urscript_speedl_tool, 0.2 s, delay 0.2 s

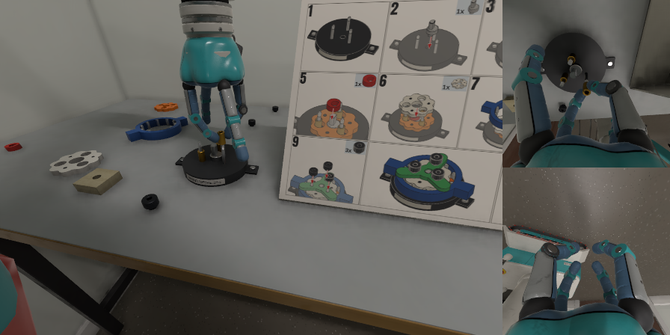R 209 566 -512, -1 100 -1, -87 -1 -49, 30, tips 0 -22 123, 21 0 123, 0 22 123, -21 0 123. L -49 121 274, 1 100 -1, 88 -1 48, 6, tips 0 11 123, 76 0 121, 0 -9 123, -81 0 120. Base. Head 34 34. Camera 1017, 0 57 82, 100 0 0

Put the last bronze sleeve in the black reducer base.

speedl(in_tool([0.000, 0.000, 0.000, 0.00, 0.00, 0.00]), a=5) # right
rq_move(194) # right
set_thumb([0.000, 0.000, 0.000]) # right
set_index([0.000, 0.000, 0.000]) # right
set_middle([0.000, 0.000, 0.000]) # right
set_ring([0.000, 0.000, 0.000]) # right
speedl(in_tool([0.005, -0.003, 0.032, 0.00, 0.00, 0.00]), a=5) # left
rq_move(255) # left
set_thumb([0.000, 0.000, 0.000]) # left
set_index([0.000, 0.000, 0.000]) # left
set_middle([0.000, 0.000, 0.000]) # left
set_ring([0.000, 0.000, 0.000]) # left
set_base([0.000, 0.000, 0.00])
set_head([0.00, 0.00])
